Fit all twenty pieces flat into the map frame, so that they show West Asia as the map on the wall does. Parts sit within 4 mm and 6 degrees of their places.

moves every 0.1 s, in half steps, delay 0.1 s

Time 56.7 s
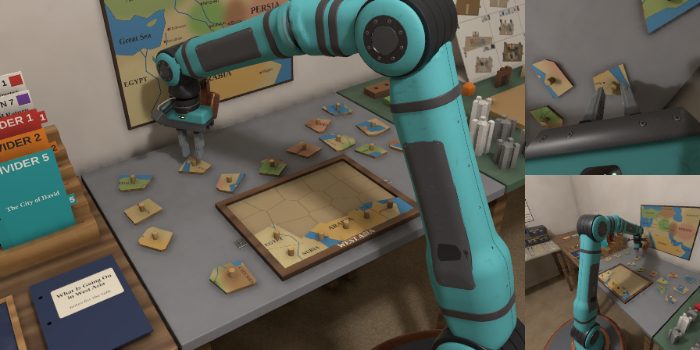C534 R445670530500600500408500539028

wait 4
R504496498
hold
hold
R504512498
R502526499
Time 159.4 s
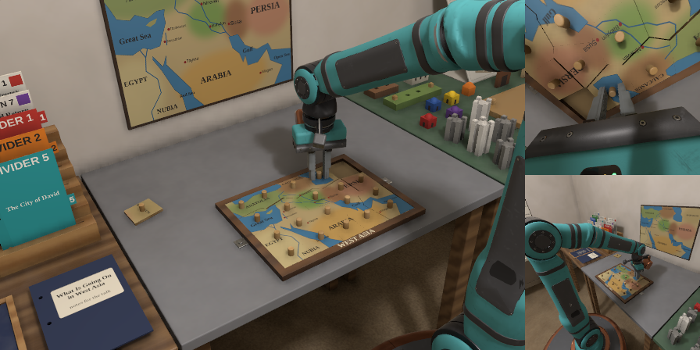C534 R519675509500600500401500483022

R502494498500500500506
R502476500
R498458498
R483452495
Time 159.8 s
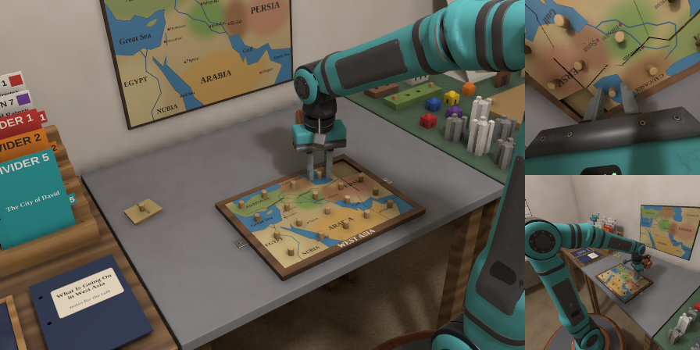C534 R520674509500600500401500483028

R457458489
R412472479
R372484468500502500500
R342492461
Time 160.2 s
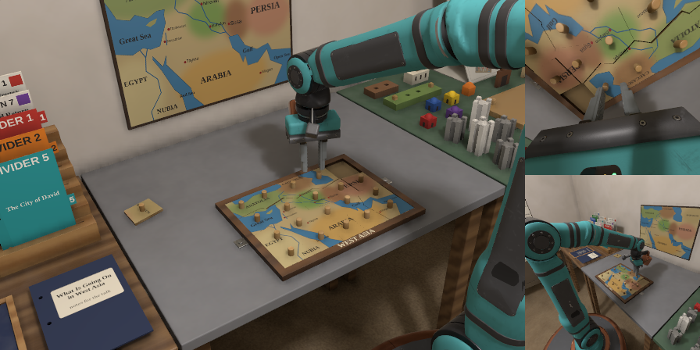C534 R514668508500600500401500483028

R329496457
R325498455500502502500
R323498455500504502500
R323498455
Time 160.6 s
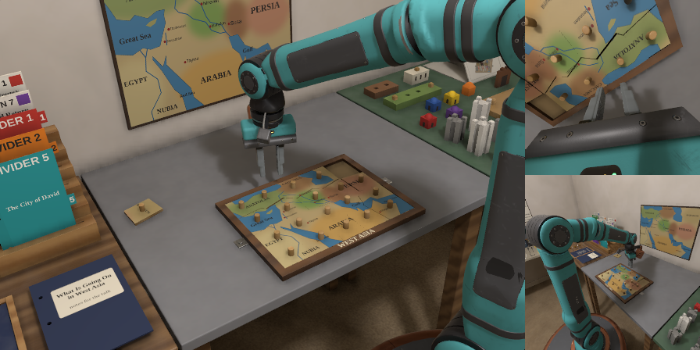C534 R489667502501600500401501484028

R323498454
R323498456500502502500
R323498454500504502500
R322498456
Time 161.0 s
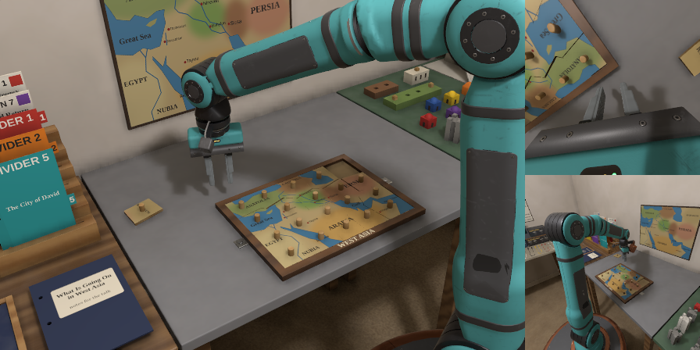C534 R462667495501600500401501486028

R326500456
R344506461
R371512467500502502500
R408514476
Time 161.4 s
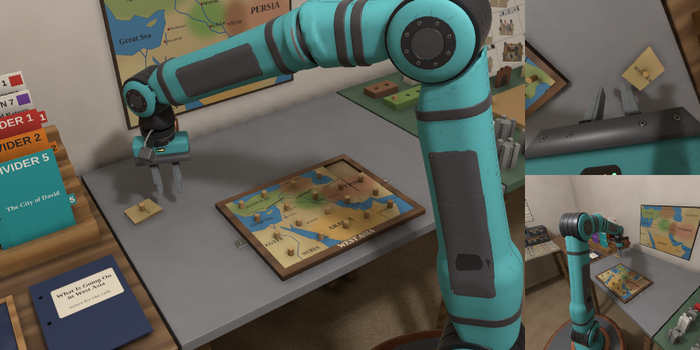C534 R435667489501600500401501487028

R441512484
R471508492
R488508497
hold
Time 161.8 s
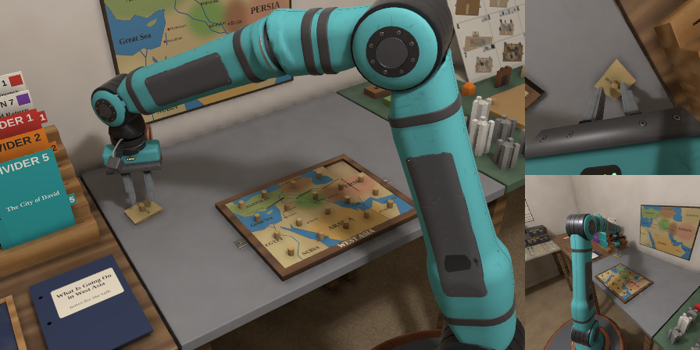C534 R423670486500600500401500488028

hold
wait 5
R504496498
hold
hold
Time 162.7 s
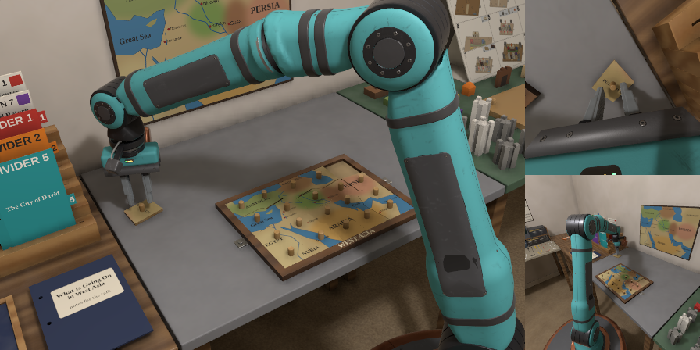C534 R422670486500600500401500488028

R500512498
R498526500
R498532500
R500528500
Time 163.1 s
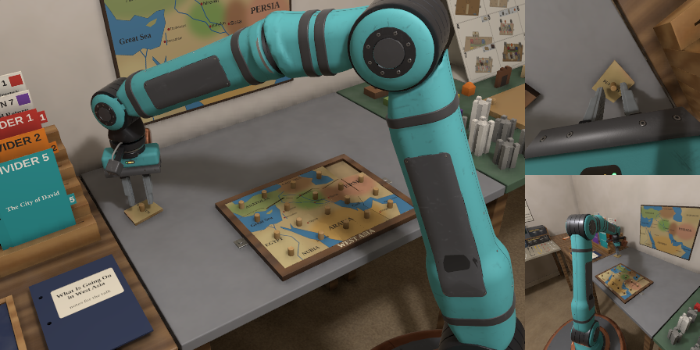C534 R422672486500600500401500488028

hold
R502506498
hold
R502498498500500500472
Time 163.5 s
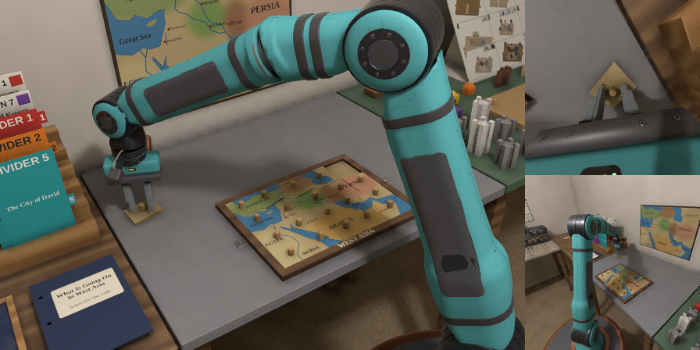C534 R422676486500600500401500488028

hold
hold
hold
hold
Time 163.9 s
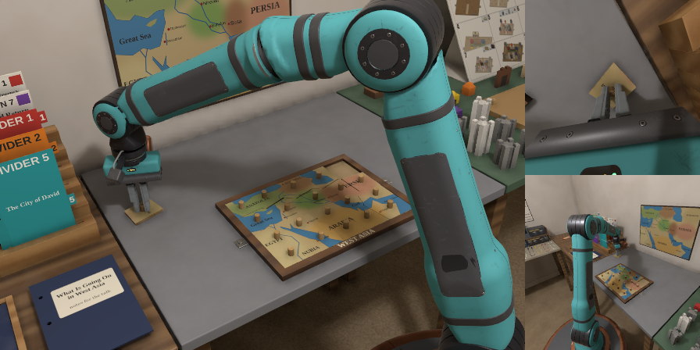C534 R422676486500600500401500488010

hold
R502470498
R504446498
R520432504500494500500
R545440511500486500500
R590460523500470500500
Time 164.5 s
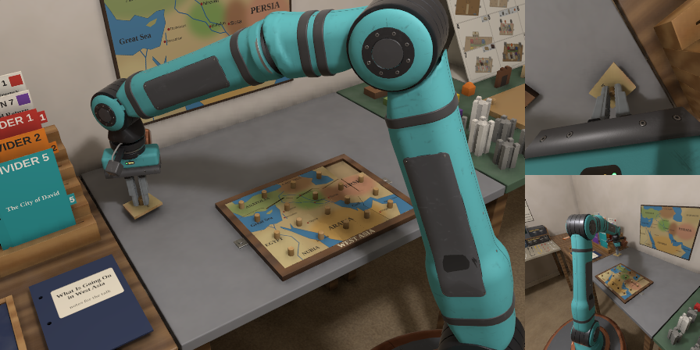C534 R423670486500600500401500487010

R632476536500456500500
R663488544500446500500
R676494548500440500500
R678498549500438500500
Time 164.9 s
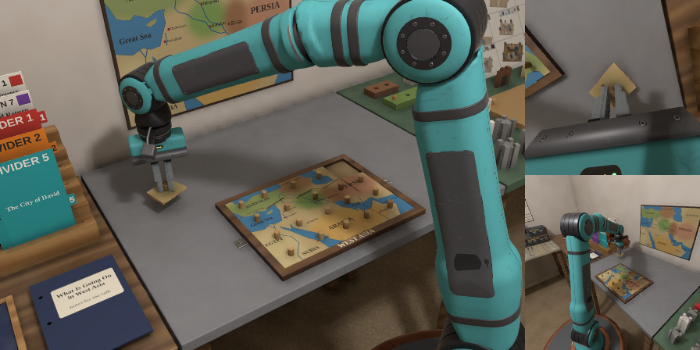C534 R439665491500600500405500469010

R680498548501438498500
R681498548501438498500
R681498547501438498500
R682498549501438498500
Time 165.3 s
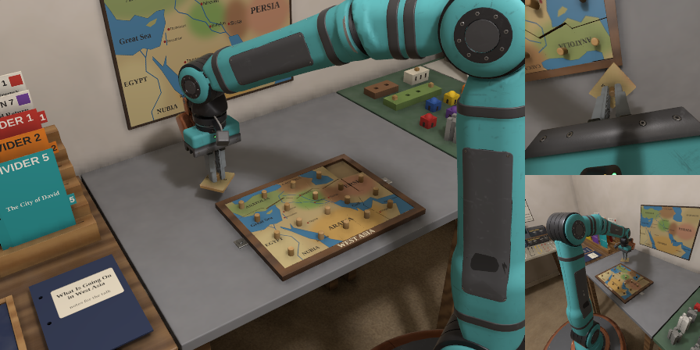C534 R466665499500600499421499439010

R682498549501438499500
R681496550501438499500
R681496549502438499500
R681496549502440499500
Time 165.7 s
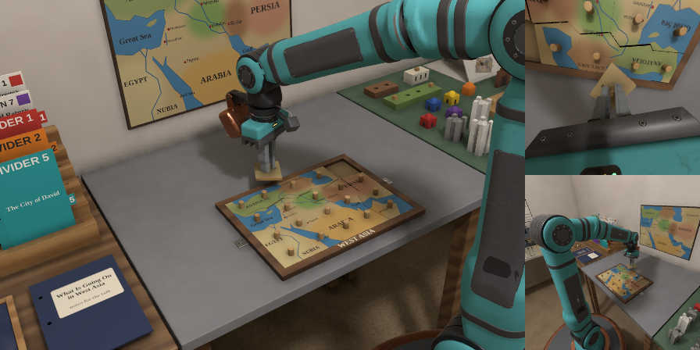C534 R494666507500600500445499417010

R677500549502440499500
R659508543502446499500
R632518536501456497500
R594522525501468498500
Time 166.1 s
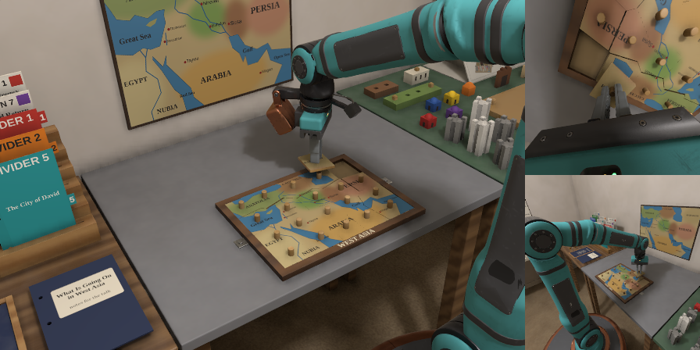C534 R521666514499600500474500403010

R560522516500480498500
R532518509
R515514504
hold
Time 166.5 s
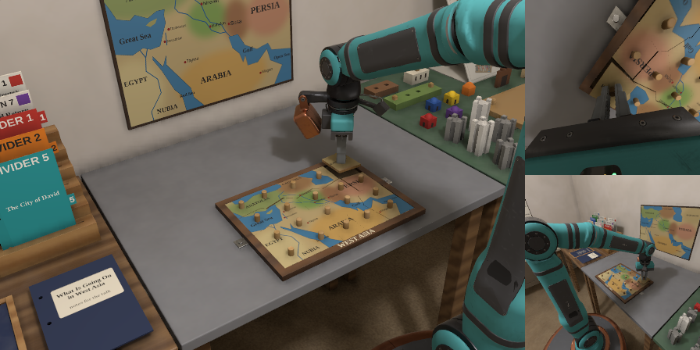C534 R533669517500600500488500401010

R502504500
hold
hold
hold
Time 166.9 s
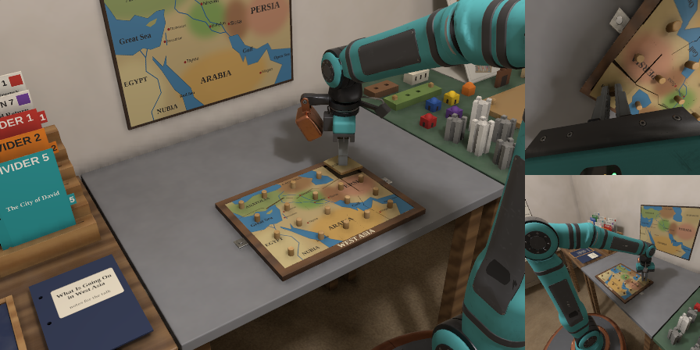C534 R534671518500600500489500401010

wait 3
R500498498
hold
hold
R498500496502504500500
R498502496502510500500
R498508496500510500500
R499512496
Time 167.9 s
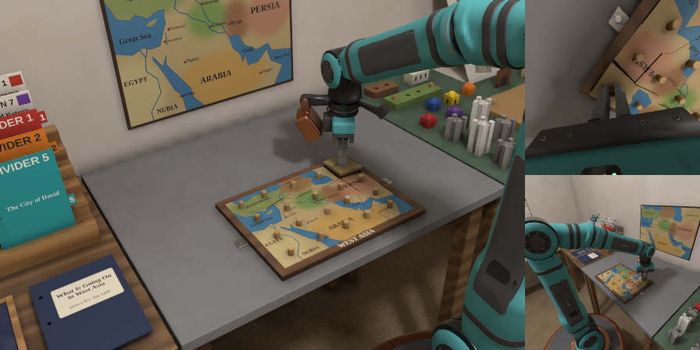C534 R534671518500600500487500401010

R500514498
R502512498
hold
hold
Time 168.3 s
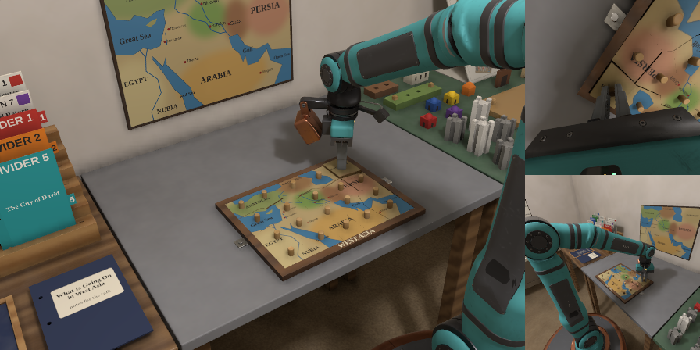C534 R533673517500600500484500401010

hold
hold
R500500500500500500512
hold
hold
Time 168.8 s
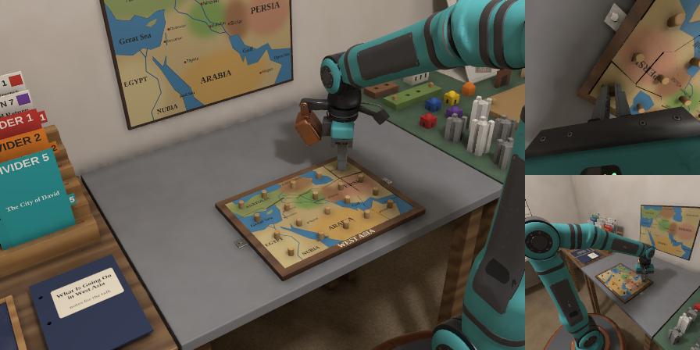C534 R533674517500600500484500401014

hold
R502484498502500500506
R502460498
R502438498500500500522
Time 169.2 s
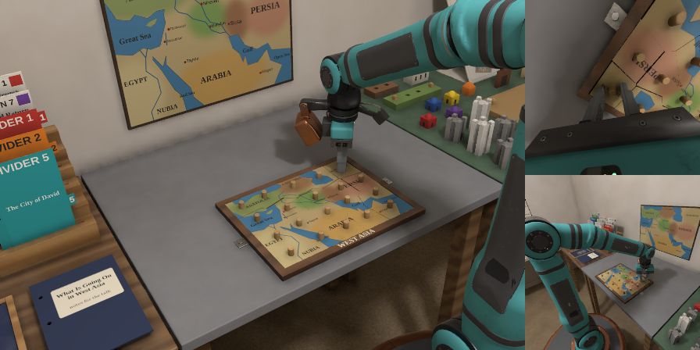C534 R533674518500600500484500401028

R499428496500502500500
R497408494500506500500
R492378487500510500500
R484354476500520500500
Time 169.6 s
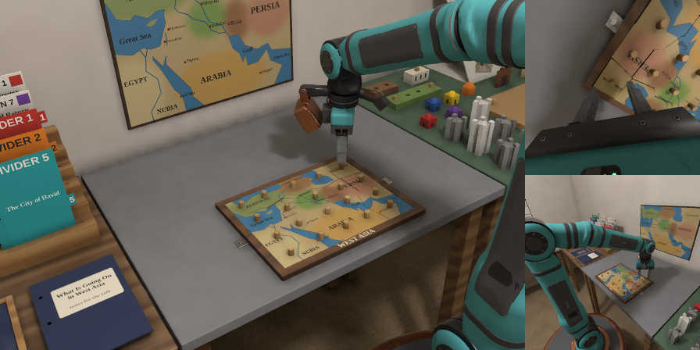C534 R533664517500600500483500401050

R477348464500530500500
R467360448500542500500
R456378435500554500500
R444398421500568500500
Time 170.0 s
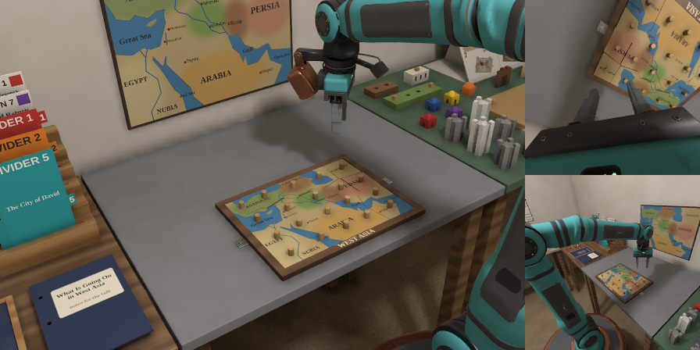C534 R530642513500600500470500405050

R433420408500580500500
R431440405498584501500
R434462407498580501500
R447478424498566501500
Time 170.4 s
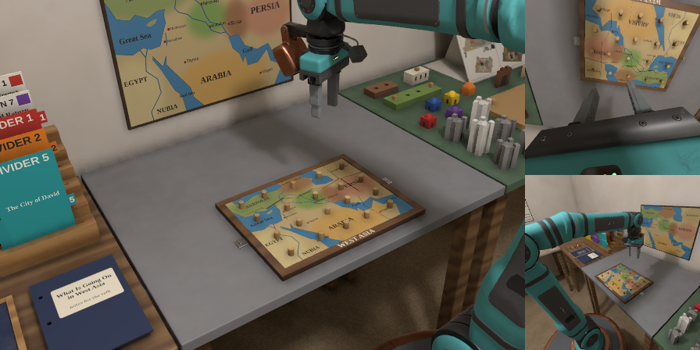C534 R520628500501600500436501423050

R462490444499548501500
R478494467500530500500
hold
R495498492
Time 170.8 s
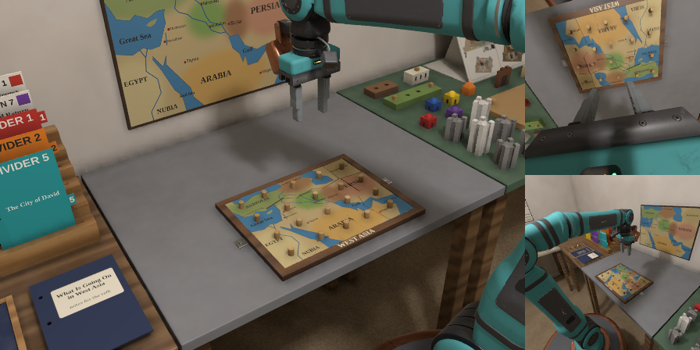C534 R513625490500600500416500446050

hold
hold
hold
hold
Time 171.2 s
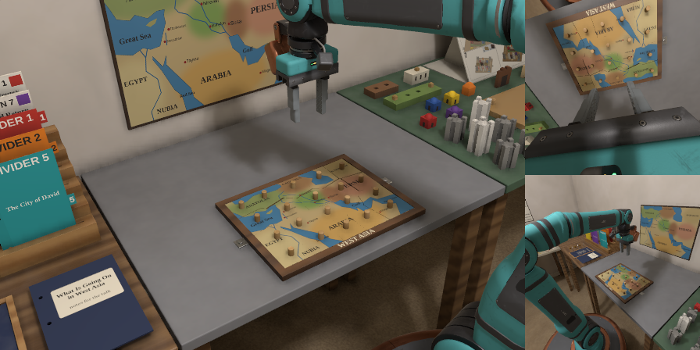C534 R513625490501600500414501448050

hold
hold
hold
hold
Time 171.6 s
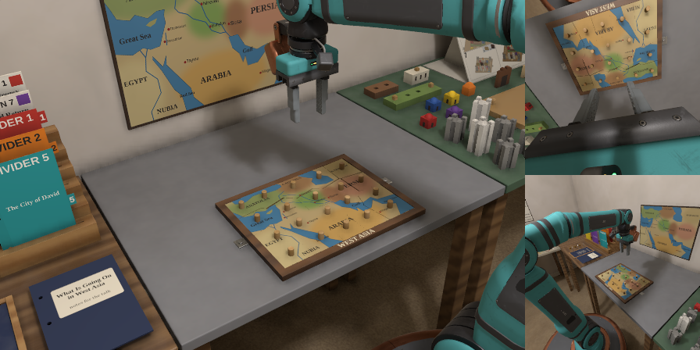C534 R513625490501600500414500448050

hold
hold
hold
hold
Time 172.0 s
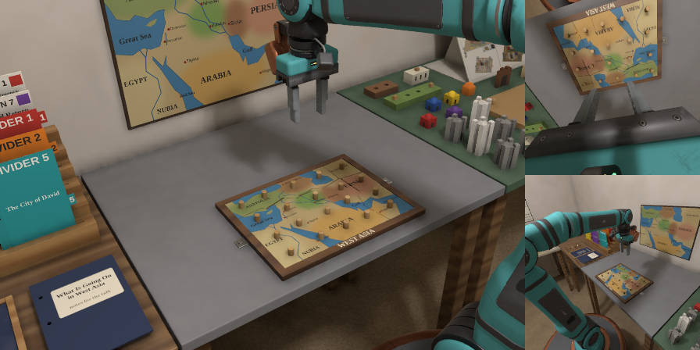C534 R513625490501600500414500448050

done
